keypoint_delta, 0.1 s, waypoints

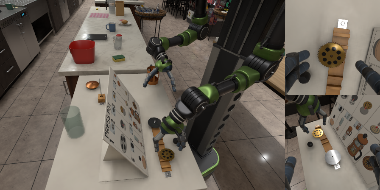R 109 453 651, -18 57 -80, -98 0 22, 126, tips 0 -75 146, 12 74 147, -12 74 147. L 139 575 388, 2 99 -16, -98 -1 -18, 82, tips 0 50 146, 12 -48 147, -12 -49 147. Base. Camera 642, 3 62 79, 100 -5 0

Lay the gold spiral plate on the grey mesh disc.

R501499499498503500498501501 L500500500496500499505500501t500500500i500500500m500500500 B500500500
